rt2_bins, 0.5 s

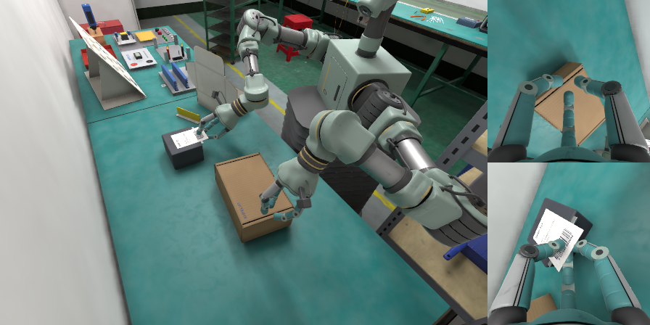R 584 99 74, 80 8 -60, -56 -25 -79, 3, tips 0 -15 146, 7 3 146, -5 1 146. L 402 480 149, 44 14 -89, 85 26 47, 21, tips 0 19 146, 16 -10 146, -16 -9 146. Base. Camera 511 802 655, -8 -69 -72, -100 8 3

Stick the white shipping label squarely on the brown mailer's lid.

0 128 128 142 128 128 128 255 128 128 128 128 128 128 128 128 128 128 128 128 128 128 128 216 128 128 128 128 128 128 128 128 128 128 128 128
